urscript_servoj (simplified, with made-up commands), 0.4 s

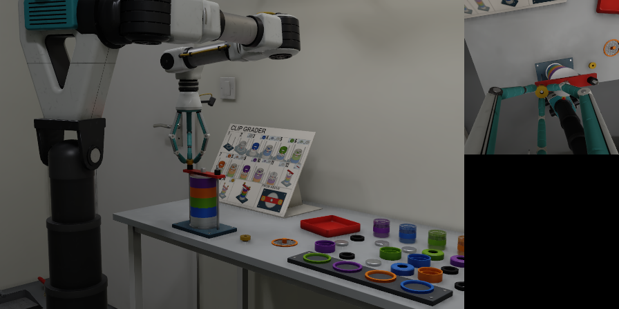R joints 86 27 -99 111 82 -81 -126, 508 -7 1006, 0 0 -100, -85 -52 0, 25, tips 0 -19 199, 16 10 199, -16 10 199. Torso joints 499. Base. Camera -1041 -951 1283, 88 45 -14, 46 -89 -1
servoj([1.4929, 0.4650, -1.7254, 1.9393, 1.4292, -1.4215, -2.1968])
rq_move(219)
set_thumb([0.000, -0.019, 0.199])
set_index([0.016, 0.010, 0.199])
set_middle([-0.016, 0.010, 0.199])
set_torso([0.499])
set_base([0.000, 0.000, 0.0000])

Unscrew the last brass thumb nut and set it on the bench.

servoj([1.5132, 0.4613, -1.7438, 1.9378, 1.4448, -1.4051, -2.4043])
rq_move(241)
set_thumb([0.000, -0.010, 0.196])
set_index([0.006, 0.002, 0.195])
set_middle([-0.004, 0.002, 0.195])
